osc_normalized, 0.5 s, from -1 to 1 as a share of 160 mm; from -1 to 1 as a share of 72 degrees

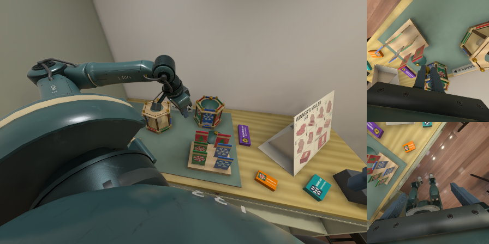R 329 -125 398, 0 0 -100, 0 -100 0, 110. L 352 352 261, 34 -5 -94, 16 99 1, 13. Base. Head 48 44. Camera 84 61 593, 48 54 -69, 74 -67 0

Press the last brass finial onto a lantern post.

[0.000, 0.000, 0.000, 0.000, 0.000, 0.000, -1.00, -0.191, 0.782, -0.156, 0.003, 0.011, -0.290, 0.99, 0.000, 0.000, 0.000, 0.000, 0.000]
